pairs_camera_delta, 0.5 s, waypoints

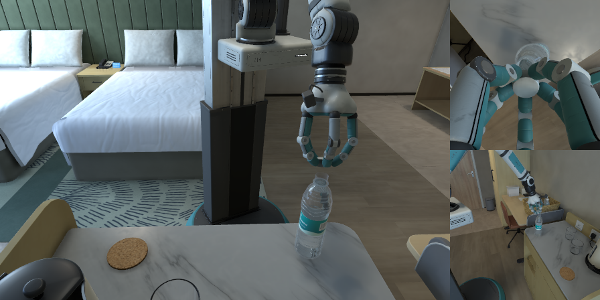R 204 18 589, -2 99 14, 5 -14 99, 25, tips 0 -20 146, 19 -7 147, 12 17 146, -12 17 146, -19 -6 146. Camera 1362, 0 -87 -48

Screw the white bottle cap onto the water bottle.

position x=-3 y=+11 z=-2 grip=-15 thumb thumb_x=+0 thumb_y=+12 thumb_z=-6 index index_x=-18 index_y=+6 index_z=-11 middle middle_x=-11 middle_y=-15 middle_z=-11 ring ring_x=+10 ring_y=-14 ring_z=-10 little little_x=+16 little_y=+6 little_z=-9
